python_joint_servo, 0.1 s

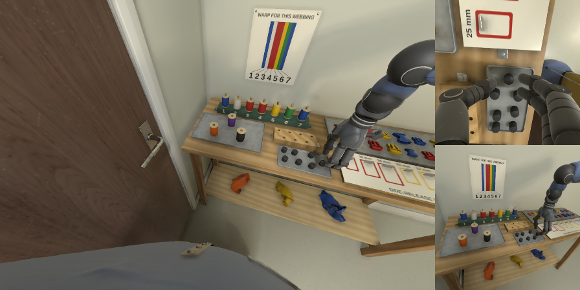R joints 129 50 -131 128 -69 14 -17, 595 -306 53, -1 1 -100, -100 3 1, 40, tips 0 -33 176, 15 30 178, -15 30 178. Torso joints 589. Base. Camera 130 16 542, 63 19 -76, 28 -96 0
arm.servo_j([2.252, 0.881, -2.280, 2.240, -1.196, 0.238, -0.294])
arm.gripper.move(0.040)
arm.move_thumb(0.000, -0.033, 0.176)
arm.move_index(0.015, 0.030, 0.178)
arm.move_middle(-0.015, 0.030, 0.178)
torso.move(0.589)
base.move(0.000, 0.000, 0.000)

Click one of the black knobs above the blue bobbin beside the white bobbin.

arm.servo_j([2.214, 0.894, -2.253, 2.241, -1.209, 0.213, -0.296])
arm.gripper.move(0.032)
arm.move_thumb(0.000, -0.029, 0.176)
arm.move_index(0.015, 0.024, 0.178)
arm.move_middle(-0.015, 0.026, 0.178)
